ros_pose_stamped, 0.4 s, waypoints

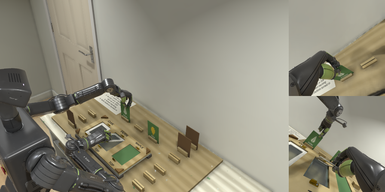R 436 17 959, 66 -5 -75, 75 -1 66, 2, tips 15 37 125, 24 54 125, 6 55 126, -10 42 58, -22 41 52. L 684 153 981, 1 0 -100, -100 0 -1, 0, tips 15 -42 124, 23 -55 126, 7 -55 125, -10 -40 60, -22 -40 54. Base. Camera -119 -916 1977, 55 61 -57, 74 -67 -2
right_pose: {position: {x: 0.4359, y: 0.0174, z: 0.9594}, orientation: {x: 0.669, y: 0.653, z: 0.235, w: 0.265}}
right_gripper: {position: 0.0024}
right_thumb: {thumb_x: 0.0150, thumb_y: 0.0369, thumb_z: 0.1249}
right_index: {index_x: 0.0240, index_y: 0.0539, index_z: 0.1253}
right_middle: {middle_x: 0.0060, middle_y: 0.0546, middle_z: 0.1257}
right_ring: {ring_x: -0.0103, ring_y: 0.0423, ring_z: 0.0575}
right_little: {little_x: -0.0217, little_y: 0.0413, little_z: 0.0521}
left_pose: {position: {x: 0.6842, y: 0.1533, z: 0.9809}, orientation: {x: -0.706, y: 0.708, z: -0.005, w: 0.003}}
left_gripper: {position: 0.0000}
left_thumb: {thumb_x: 0.0151, thumb_y: -0.0419, thumb_z: 0.1244}
left_index: {index_x: 0.0235, index_y: -0.0550, index_z: 0.1256}
left_middle: {middle_x: 0.0067, middle_y: -0.0552, middle_z: 0.1251}
left_ring: {ring_x: -0.0098, ring_y: -0.0403, ring_z: 0.0597}
left_little: {little_x: -0.0215, little_y: -0.0401, little_z: 0.0538}
base: {forward: 0.0000, left: 0.0000, turn_left: 0.000}

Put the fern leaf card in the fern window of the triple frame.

right_pose: {position: {x: 0.4298, y: 0.0172, z: 0.9252}, orientation: {x: 0.695, y: 0.682, z: 0.144, w: 0.174}}
right_gripper: {position: 0.0371}
right_thumb: {thumb_x: 0.0149, thumb_y: 0.0203, thumb_z: 0.1240}
right_index: {index_x: 0.0241, index_y: 0.0726, index_z: 0.1255}
right_middle: {middle_x: 0.0060, middle_y: 0.0723, middle_z: 0.1252}
right_ring: {ring_x: -0.0102, ring_y: 0.0398, ring_z: 0.0632}
right_little: {little_x: -0.0217, little_y: 0.0391, little_z: 0.0574}
left_pose: {position: {x: 0.6846, y: 0.1531, z: 0.9809}, orientation: {x: -0.706, y: 0.708, z: -0.005, w: 0.003}}
left_gripper: {position: 0.0001}
left_thumb: {thumb_x: 0.0160, thumb_y: -0.0499, thumb_z: 0.1217}
left_index: {index_x: 0.0229, index_y: -0.0519, index_z: 0.1241}
left_middle: {middle_x: 0.0063, middle_y: -0.0519, middle_z: 0.1236}
left_ring: {ring_x: -0.0098, ring_y: -0.0416, ring_z: 0.0571}
left_little: {little_x: -0.0213, little_y: -0.0407, little_z: 0.0528}
base: {forward: 0.0000, left: -0.0001, turn_left: 0.000}
